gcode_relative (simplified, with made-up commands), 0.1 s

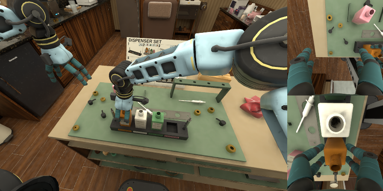R 391 131 118, -2 10 -99, -100 0 2, 50, tips 19 -33 131, 19 33 131, -19 33 131, -19 -32 131. L 443 350 258, 0 0 -100, 0 -100 0, 112, tips 19 66 131, 19 -66 131, -19 -66 131, -19 66 131. Base. Camera 132 13 546, 66 9 -74, 13 -99 0

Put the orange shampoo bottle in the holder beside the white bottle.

T1 G91 G1 X0.0 Y0.0 Z0.0 A0.0 B0.0 C0.0 S54.0
